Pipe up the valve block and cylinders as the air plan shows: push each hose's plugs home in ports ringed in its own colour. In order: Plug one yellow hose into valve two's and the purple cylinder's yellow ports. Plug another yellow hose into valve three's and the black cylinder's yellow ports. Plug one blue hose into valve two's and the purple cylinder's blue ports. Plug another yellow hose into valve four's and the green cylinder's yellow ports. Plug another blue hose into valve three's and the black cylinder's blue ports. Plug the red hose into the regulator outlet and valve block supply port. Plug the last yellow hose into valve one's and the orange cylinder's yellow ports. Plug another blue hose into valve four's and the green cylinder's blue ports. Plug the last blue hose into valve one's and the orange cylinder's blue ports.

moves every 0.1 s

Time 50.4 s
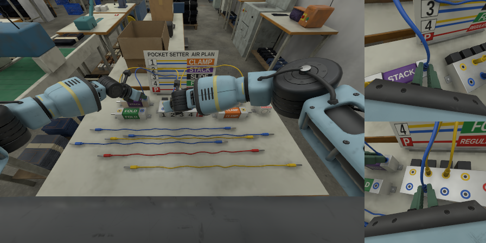C552 R488618363477575562594500534011e563542300 L447620382534574558587500450012e393559284 E500552

hold
R500499499500500500500 L500499499500500500500
hold
hold
hold
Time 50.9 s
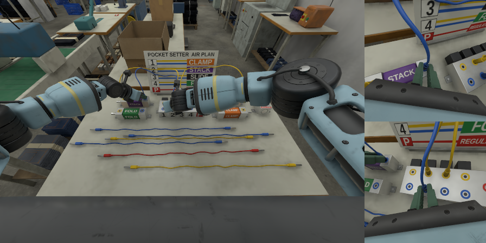C552 R488618363477575562594500534011e563543300 L447620382533575558586500450011e393559284 E500552

R500499499501500500517 L500499499501500500517
hold
R500501498500500500500 L500500499500500500500
R501504499
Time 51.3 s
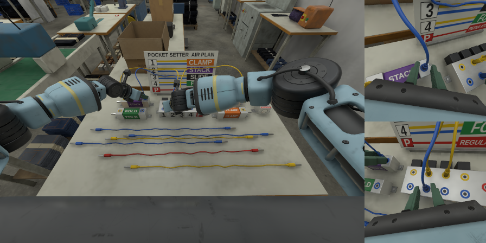C552 R488617363477575563594500534028e563542300 L448619383533574558587500450028e393559285 E500552

R501502500 L500503499
R503494494 L497494493501500500500
R505484484501500500500 L492484485
R512478473 L490479473499501502500
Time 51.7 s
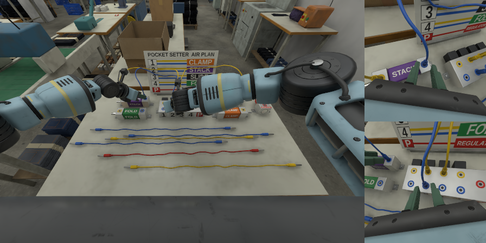C552 R490613358477574563594500534028e566540300 L445615378533574559586501450028e389557282 E500552

R520478465e531476496 L491479462496504506500
R529482463496497496500 L494483458493507512500
R534488464492493489500 L496489458490509517500
R539493465489490485500 L498493458488511519500e497478499
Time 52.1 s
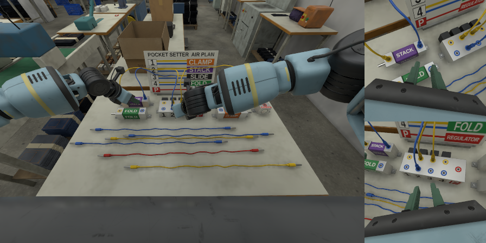C552 R502605343481580556591493541028e579528297 L443608360523585547579511440028e380550276 E500552

R544496465488488483500 L500495458487512520500e501479502
R549498466487488482500 L501497458488511520500e504483505
R552500467486488481500 L502499457488511520500e507485507
R553501469486487481500 L502500459488511519500e509487508
